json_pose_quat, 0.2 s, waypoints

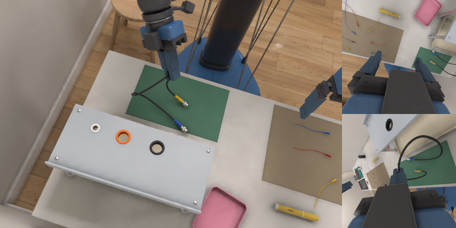R 471 -209 1012, 51 40 -76, -28 -76 -58, 4. L 535 136 1077, 18 -3 -98, 0 -100 3, 94. Camera 837 -203 1613, -40 1 -92, -18 98 9
{"right": {"position": [0.471, -0.209, 1.012], "rotation": [0.269, -0.913, 0.216, -0.216], "gripper": 0.004}, "left": {"position": [0.535, 0.136, 1.077], "rotation": [0.016, 0.996, -0.001, 0.091], "gripper": 0.094}}

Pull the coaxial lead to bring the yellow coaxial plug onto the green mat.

{"right": {"position": [0.468, -0.235, 0.977], "rotation": [0.283, -0.909, 0.244, -0.186], "gripper": 0.000}, "left": {"position": [0.535, 0.135, 1.077]}}
